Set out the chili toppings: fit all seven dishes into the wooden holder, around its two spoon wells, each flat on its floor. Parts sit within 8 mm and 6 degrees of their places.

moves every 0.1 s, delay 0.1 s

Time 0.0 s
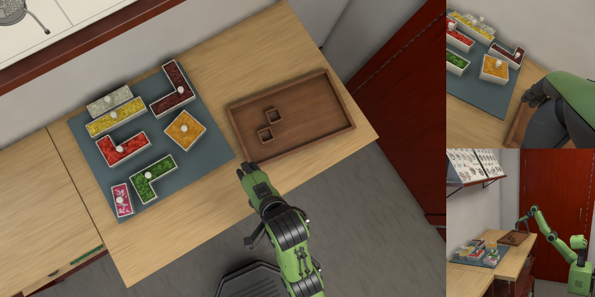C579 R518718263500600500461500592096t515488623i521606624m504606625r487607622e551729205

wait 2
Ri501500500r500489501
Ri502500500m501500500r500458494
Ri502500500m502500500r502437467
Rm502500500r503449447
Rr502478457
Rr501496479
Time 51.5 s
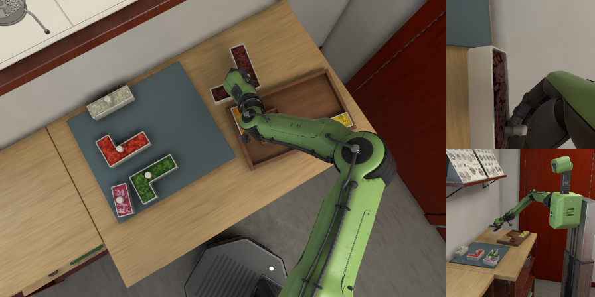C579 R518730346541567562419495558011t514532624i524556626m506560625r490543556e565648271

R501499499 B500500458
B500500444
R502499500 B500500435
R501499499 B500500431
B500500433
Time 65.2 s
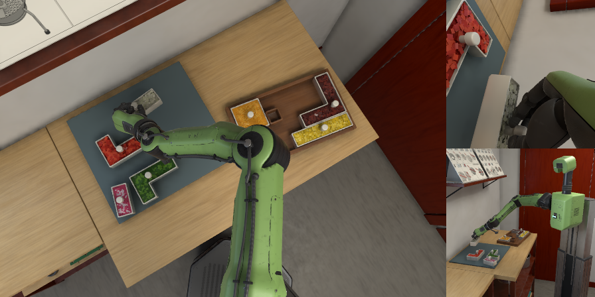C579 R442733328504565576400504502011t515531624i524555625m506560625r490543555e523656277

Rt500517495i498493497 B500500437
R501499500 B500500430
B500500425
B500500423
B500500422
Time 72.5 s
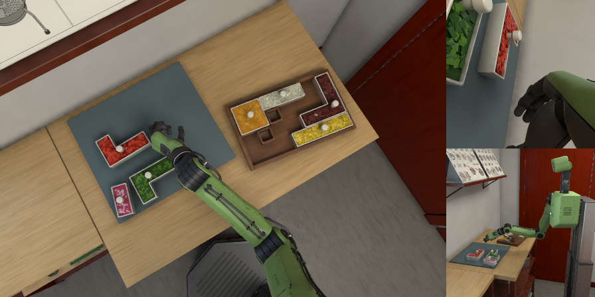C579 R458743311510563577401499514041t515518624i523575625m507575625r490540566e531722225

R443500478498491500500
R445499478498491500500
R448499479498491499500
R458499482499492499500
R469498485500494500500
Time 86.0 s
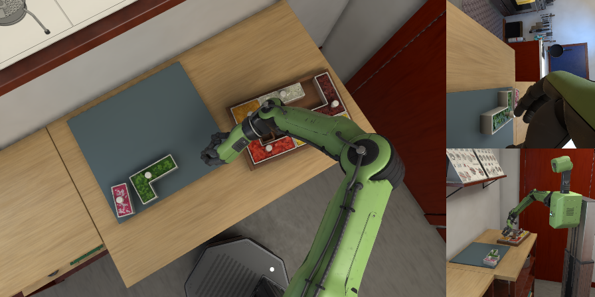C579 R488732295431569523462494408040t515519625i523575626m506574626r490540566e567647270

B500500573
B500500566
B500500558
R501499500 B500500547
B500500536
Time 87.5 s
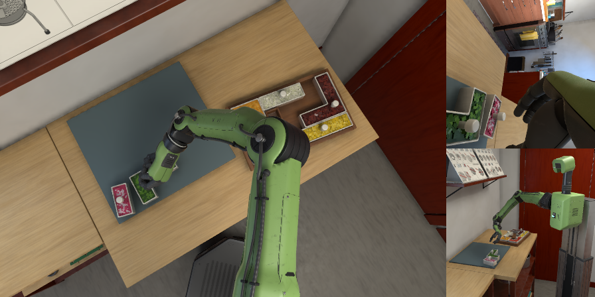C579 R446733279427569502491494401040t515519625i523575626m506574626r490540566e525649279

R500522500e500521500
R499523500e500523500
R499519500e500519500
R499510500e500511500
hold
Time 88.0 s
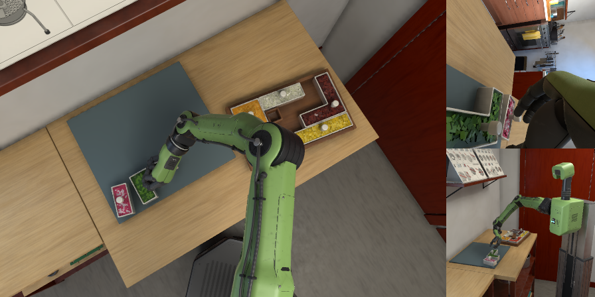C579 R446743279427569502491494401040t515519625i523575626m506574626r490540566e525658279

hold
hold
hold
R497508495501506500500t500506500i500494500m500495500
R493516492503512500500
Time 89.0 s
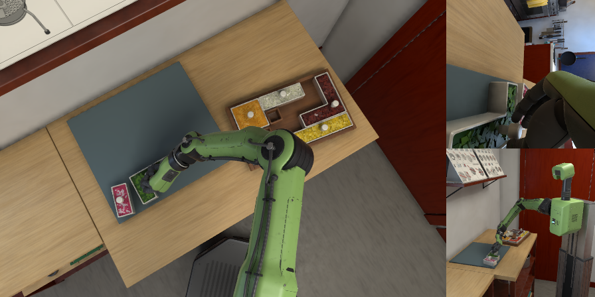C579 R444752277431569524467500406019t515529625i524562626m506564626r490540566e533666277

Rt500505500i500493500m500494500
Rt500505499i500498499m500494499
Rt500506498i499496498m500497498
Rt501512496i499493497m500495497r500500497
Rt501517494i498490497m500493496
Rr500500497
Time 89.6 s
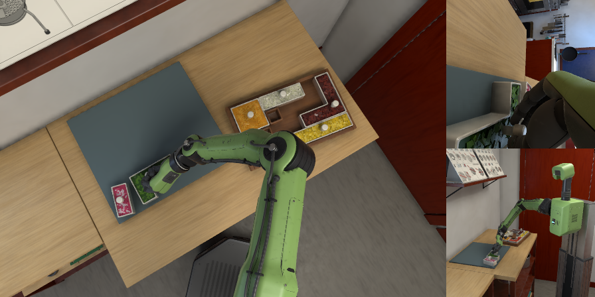C579 R444753277432569525466500406013t515532624i524559626m506561625r490540565e533666277

Rt501517495i498490497m500491497r500500497
Rm500491496
Rr500500497
Rt502518494i498490496r500501497
Rm499491496
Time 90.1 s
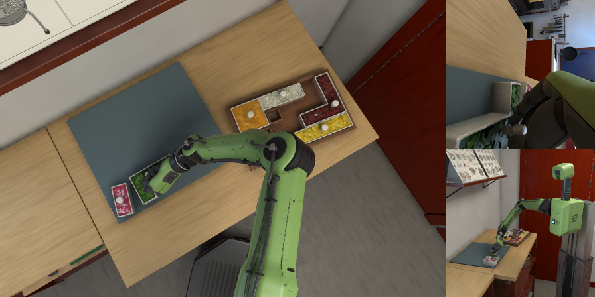C579 R444753277432569525466500406012t515532624i524558626m507561625r490540560e533666277

Rr500501498
Rr500501498
hold
hold
Rr500501499
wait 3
R499497499
R499490499e501491500
R500482499e500483500
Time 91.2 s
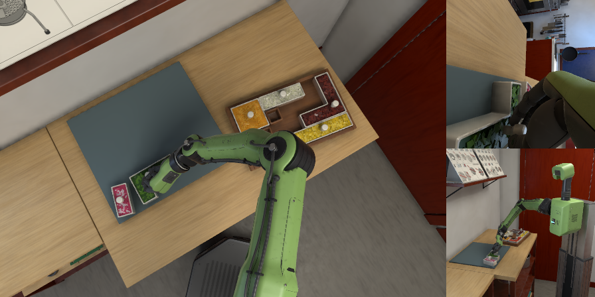C579 R444753277432569525466500406012t515532624i525557625m506561625r490543556e533666277

R501477499e500479500
R501478499e501479500
R501484499e501485500
hold
hold
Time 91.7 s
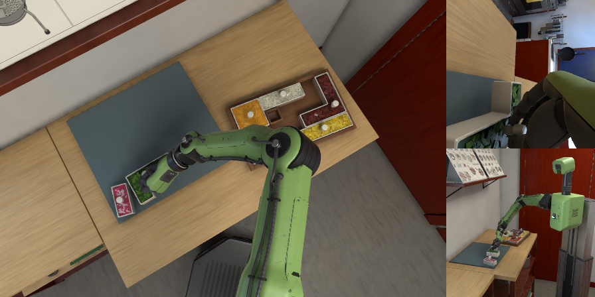C579 R444743277432569525466500406012t515532624i525557625m506560625r490543556e533657277

hold
R499499500
hold
R498496500499500499500
R492487502496499496500
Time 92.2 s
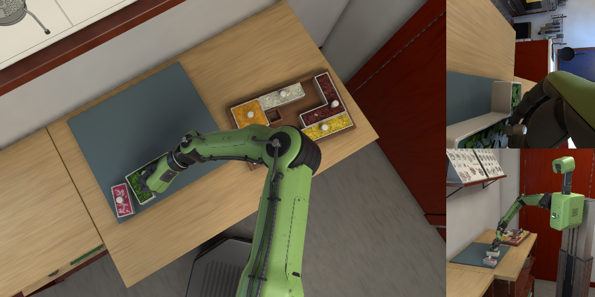C579 R444743277432569525466500406012t515532624i525557625m506561625r490543556e533656277

R484478506494501494500
R473475514496509495500
R469477519500518497500
R474484520503525499500
R483492518504528501500
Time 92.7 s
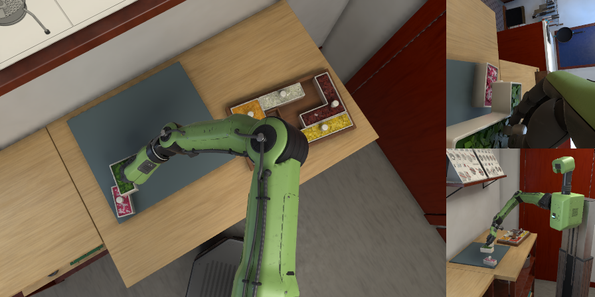C579 R433733284442575532450498413012t515532624i525557625m506560625r490543556e525648279

R492498515503529502500
R498501513502530502500
R503501512502530502500
R507499511502530502500t503519494
R512498511502530503500
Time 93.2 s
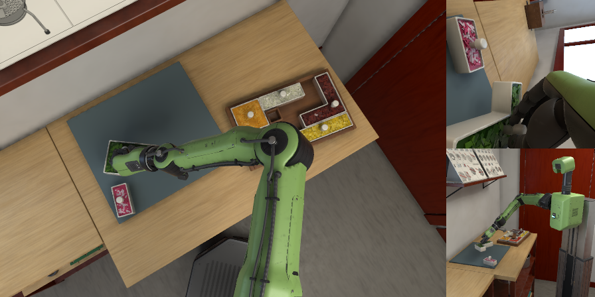C579 R433732294469572563410500456012t516532624i525557625m506560625r490543556e530656277

R515498512502529503500
R518498513502529503500
R519498515502529502500
R519498516502530502500
R520498518501530501500
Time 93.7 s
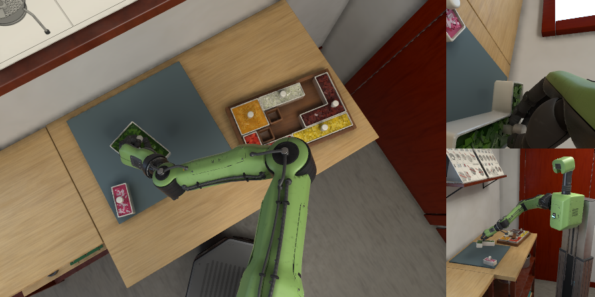C579 R444731302503569572400496509011t517533624i525558626m506560625r490543556e536672272

R520498520500530500500
R520498523500529500500
R520498524499529500500
R521498526499530499500
R522498528499530499500
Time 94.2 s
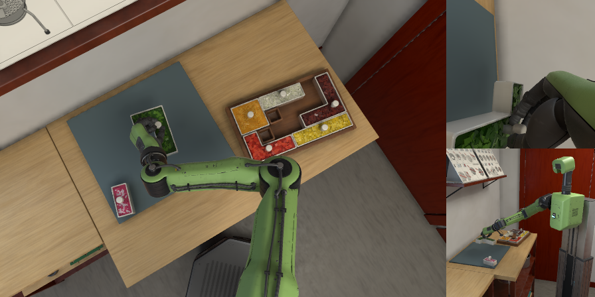C579 R455731312536570561416496554011t517533624i525558626m506560625r490543556e532686266

R523498529499529499500
R526499531499529500500t501518493
R529499531499530500500
R532498531499530499500
R535498531499529499500
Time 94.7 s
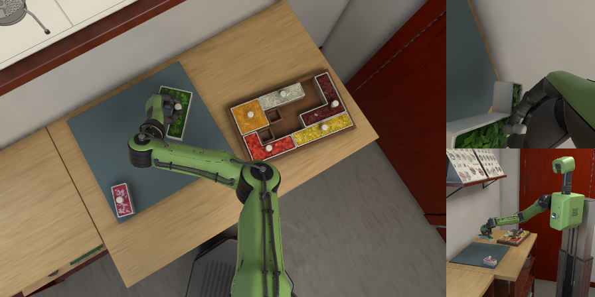C579 R471732328565572527462500592011t516533624i525558626m506560625r490543556e518692265

R540498530500529499500
R545497529501529499500
R551497528501529499500
R553497525501528500500
R550497519501524500500
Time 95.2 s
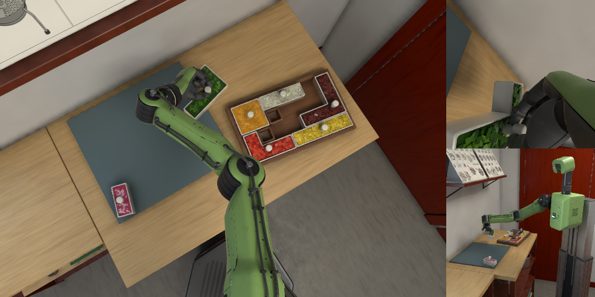C579 R494732340570571489514501599011t516533624i525558626m506560625r490543556e509686269

R540497512501518499500
R523497505501510499500
hold
hold
hold
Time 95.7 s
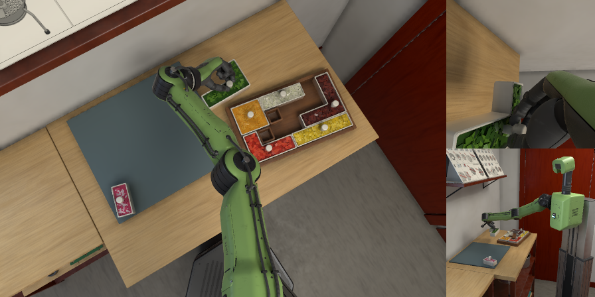C579 R505732343567571477531501595011t516533624i525558626m506560625r490543556e507683271

hold
R501499500501500500500
R501499501
Rt500518494m500491496
hold
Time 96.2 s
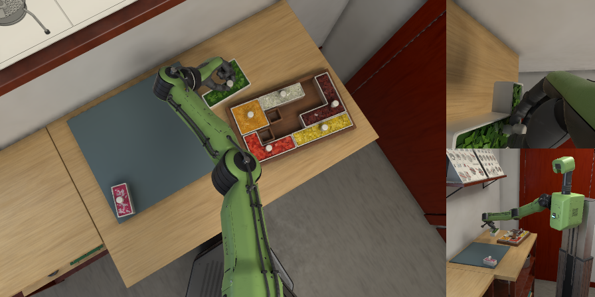C579 R505732343567571478531500595011t516533624i525558626m506560625r490543556e507683271

hold
B500500498
B500500488
B500500471
R502499500 B500500453
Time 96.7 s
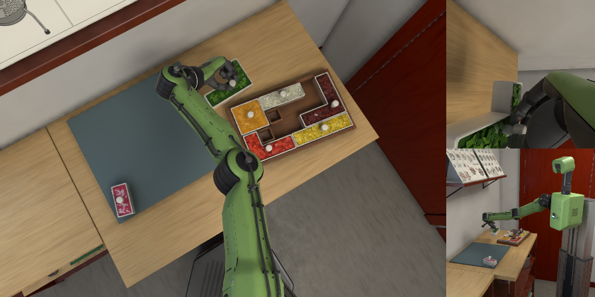C579 R509732344567571477533500594012t516532624i525558625m507560625r490543556e509683271

B500500441
B500500435
R501498499 B500500435
B500500441
R499498499 B500500452
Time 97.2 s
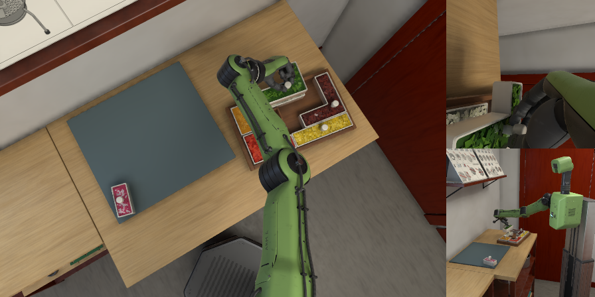C579 R553732341560571463553500585012t516533624i525558625m507560625r490543556e534683270

B500500468
R497499500
R496499499
R496498499
hold
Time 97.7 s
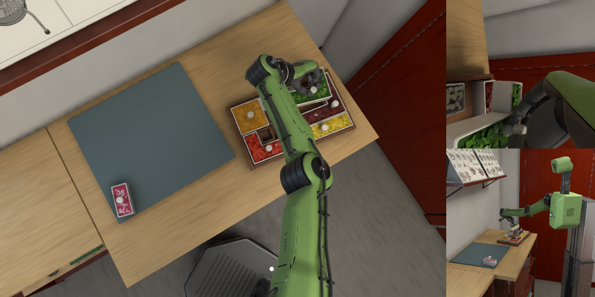C579 R566732338557571458559500581012t516533624i525558625m507560625r490543556e546683268

hold
hold
hold
hold
R501509500498495500500
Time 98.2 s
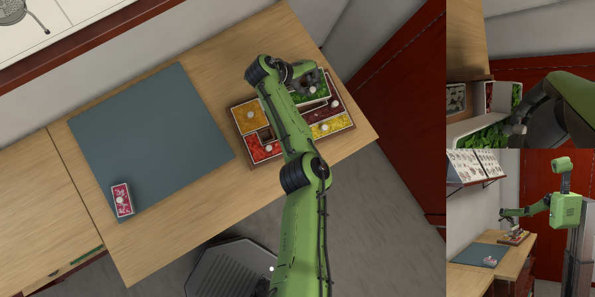C579 R566732338557571458559500581012t516533624i525558625m507560625r490543556e546683268

R503520501496491500500
R503525499497491500500
R502522498499494500500
R500514498500497500500
hold
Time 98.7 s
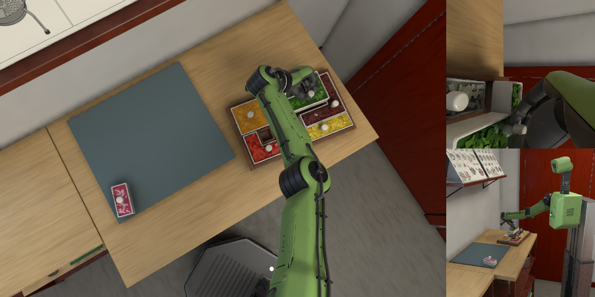C579 R568742338562569462549504587012t516533624i525558625m507560625r490543556e546686266

hold
hold
hold
R500499500
R500501499
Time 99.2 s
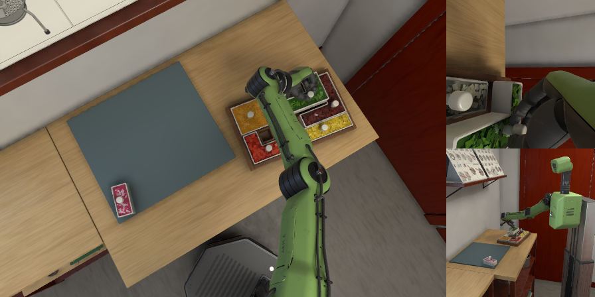C579 R568742338562569463549503587012t516533624i525558625m507560625r490543556e546687266

R501505499500500501500
R501510499501500502500
R501512499
R501513498501500502500
R500512499501500502500
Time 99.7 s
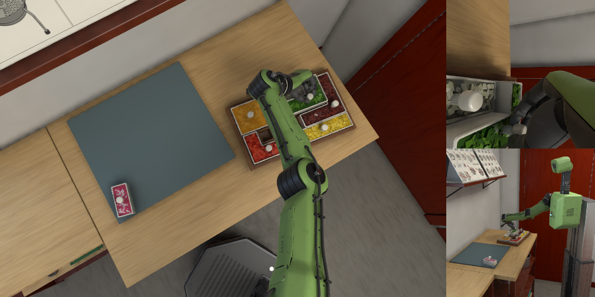C579 R568747338560571463549504587012t516533624i525558625m507560625r490543556e545688265

R500509500501500502500
R500506501501500502500
R500505501501500502500
R498504501501500502500
R498503500
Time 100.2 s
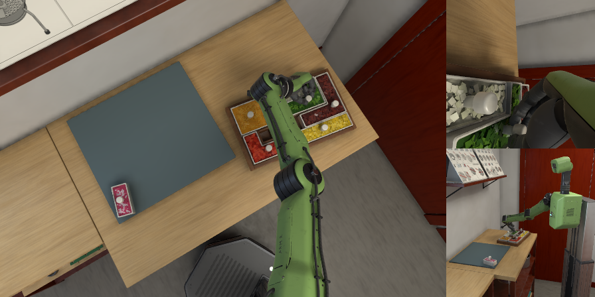C579 R568752338557574464549504587011t516533624i525558625m507560625r490543556e543689265

R498501500t502518494
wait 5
R499500500
hold
R499500500500500500500
hold
hold
Rt501510497i498495498m500495498
R500499500t500499500i500499500m500499500
Rt500498500i500501500m500501500
R500498499t500498500i500503500m500503500
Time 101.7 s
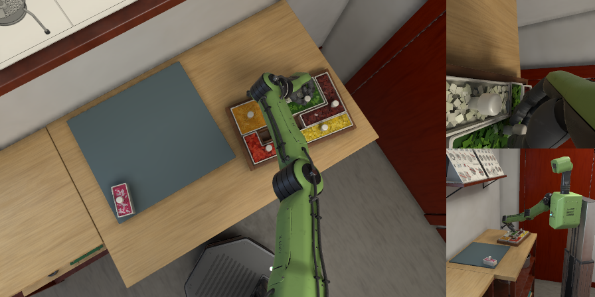C579 R568753338556575465549504587013t516532624i524558626m507561625r490543556e543689265

Rt500497500i500504500m500504500
R500496500500500499500t500493500i500510500m500508500r500499502
R499489500500495495500t500489500i499515499m500511500r500498506
R496482499500489491500t499492500i499512499r500498508
R479481500500482492500i499506500r500498506
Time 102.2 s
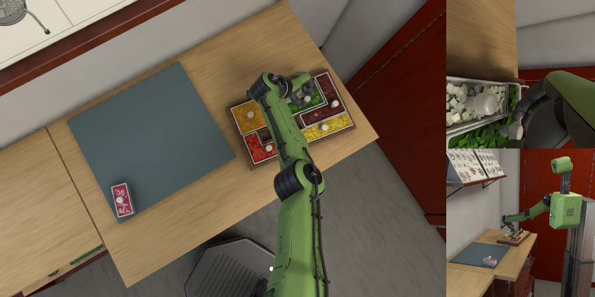C579 R568750338560573466547503588031t516524624i525569626m507569625r490542558e545689265

R460482502499476496500r500499504
R445488500498473499500i500499500r500500503
R439493497498472501500
R437497492497472503500
R438498488497472503500
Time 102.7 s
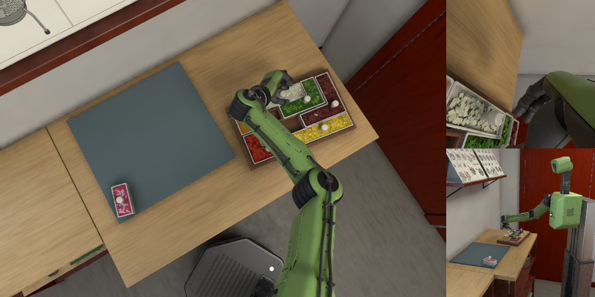C579 R547742339573568495505502600040t515519624i524574625m507574625r490540566e555691260

R438499484497472503500
R439499481497471503500
R439499477497471503500
R440498474498472502500
R442499471498473502500
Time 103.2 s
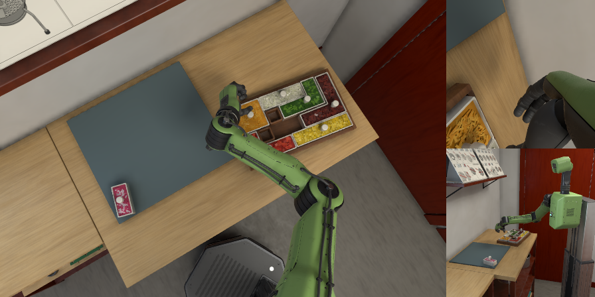C579 R512741330562572531450506586040t515519624i524574625m507574625r490540566e555698254

R444500469498473502500
R445501466499473502500
R446501464500474502500
R448501462500475501500
R450501460501476501500
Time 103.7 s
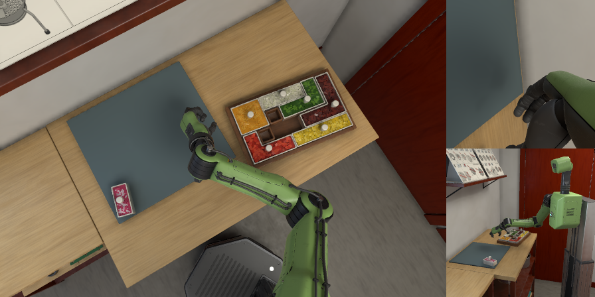C579 R485741316542574553418506557040t515519624i524574625m507574625r490540566e552706247

R451503458501477502500
R452503457501479502500
R453503456502480502500
R454503455502480502500
R457504453502481502500
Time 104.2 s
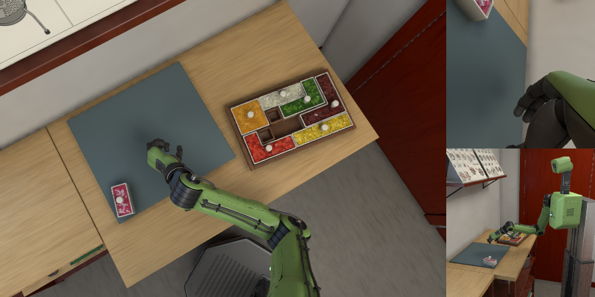C579 R458741295515573566402503519040t515519624i524574625m507574625r490540566e540719232

R458503452502483502500
R460503453502484501500
R462503456502485501500
R469502463502488501500
R477501472502491501500
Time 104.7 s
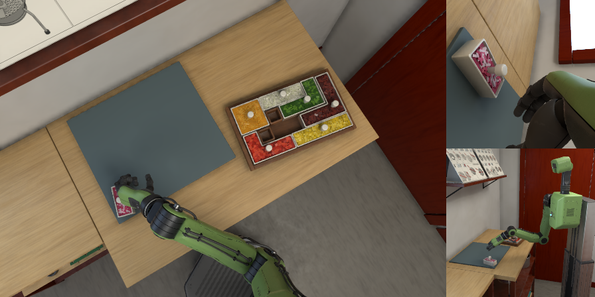C579 R434743270491570571401501487040t515519624i524574625m507574625r490540566e522728206

R487500484
hold
hold
hold
hold
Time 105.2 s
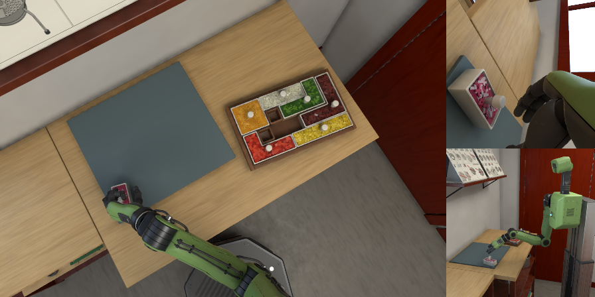C579 R430743264486569571402500481040t515519624i524574625m507574625r490540566e520728203

hold
R500500499500500500500
R500501499
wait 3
B500500504
B500500516
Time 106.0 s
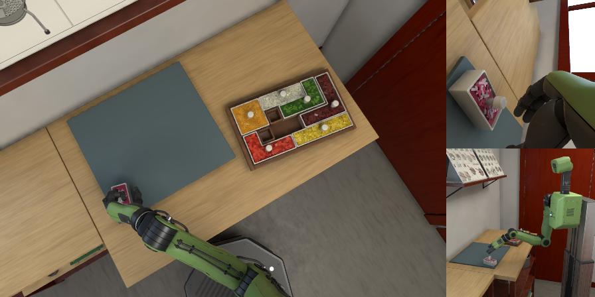C579 R429743264486569571402500480040t515519624i524574625m507574625r490540566e520728202

B500500527
R499500499 B500500527
B500500515
R501499500
R501499501
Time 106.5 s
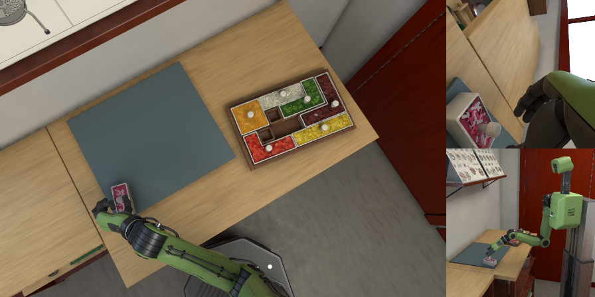C579 R422743257481569570403500474040t515519624i524574625m507574625r490540566e516728202

hold
hold
hold
R500512499t500505500i500496500m500495500
R500524500
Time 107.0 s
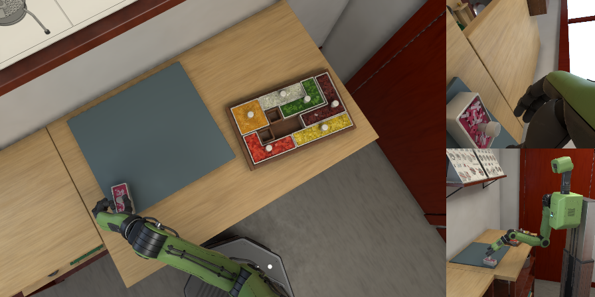C579 R422743258481569570403500474040t515519624i524574625m507574625r490540566e516728202

R501525500t500505500i500496500m500495500
R500519499t500504500i500496500m500495500
R500510499t500504500i500496500m500495500
Rt500504500i500496500m500495500
R500500500500500500500t500504500i500496500m500495500
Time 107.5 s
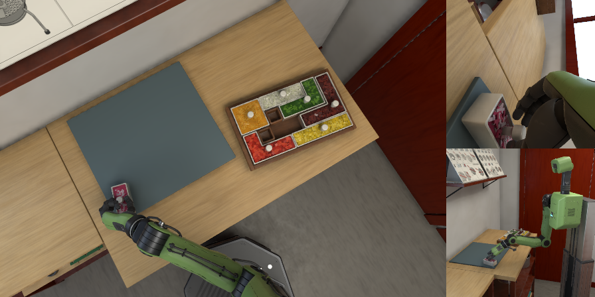C579 R422753258481569570403500474025t515527624i524567625m507565625r490540566e518729201

Rt500505500i500496500m500495500
R499500499i500496500m500495500
Rt500499500i500496500m500495500
Ri500496500m500500499
Ri500496500
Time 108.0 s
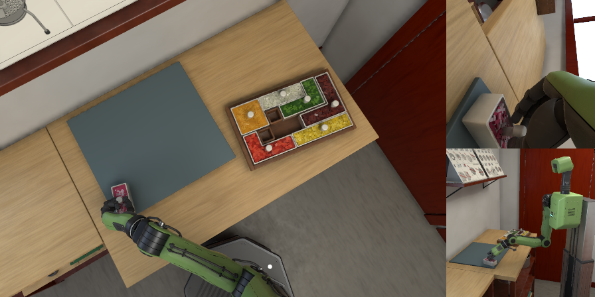C579 R422753258481569570403500474017t515529625i524562625m507560626r490540566e518729201

R500500500i500495500
Ri500495500
Ri500495500m500501501
Rt500507499i499499499m500499500
Rt501511497i499498498m499497499r500500497
